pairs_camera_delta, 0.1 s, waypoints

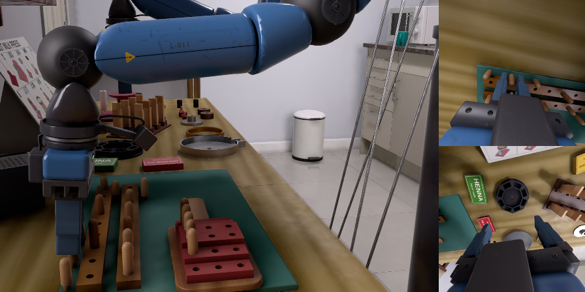R -220 -142 1109, 0 97 26, -18 -25 95, 94. L -187 117 596, -9 97 24, -17 -25 95, 22. Base. Camera 316, 0 -97 -26

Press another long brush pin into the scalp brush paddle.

R: position x=+0 y=-1 z=+0 | L: position x=-1 y=+0 z=+0 grip=-22 | base forward=+0 left=+0 turn_left=+0.0
